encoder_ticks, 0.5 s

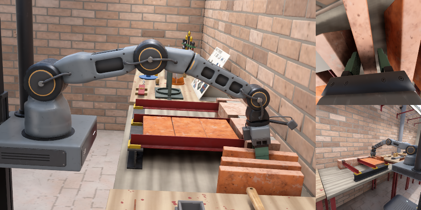R joints 0 68 46 -1 54 7, 725 -2 859, 21 -2 -98, -10 -100 0, 45. Torso joints 496. Base. Camera 376 -1087 1298, 1 96 -26, 100 0 6
2046,2819,2571,2032,2665,2122,45,496,0,0,2048

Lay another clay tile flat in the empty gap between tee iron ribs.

2046,2829,2570,2032,2657,2123,5,496,0,0,2048
